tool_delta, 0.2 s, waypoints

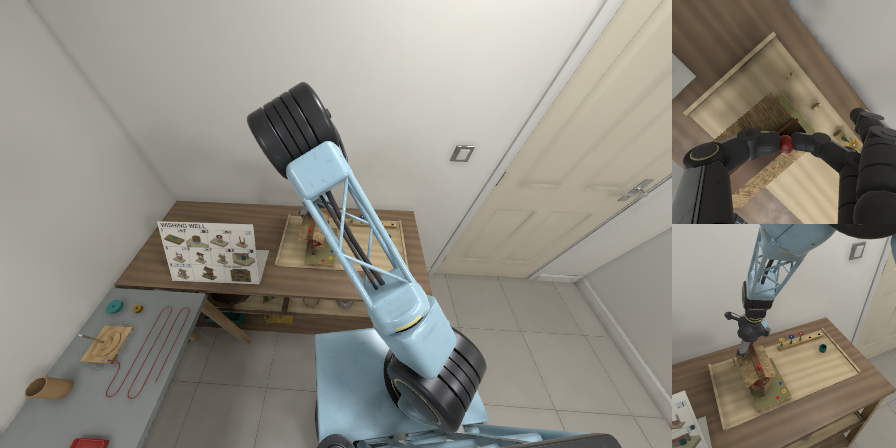R -106 783 741, -12 96 24, 75 -8 66, 9, tips 0 -15 153, 30 95 176, 0 17 158, -30 95 176. Camera 998, 0 76 65, 100 0 0

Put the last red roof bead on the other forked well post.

R496499515500500500491t500513496i500500500m500474487r500501500
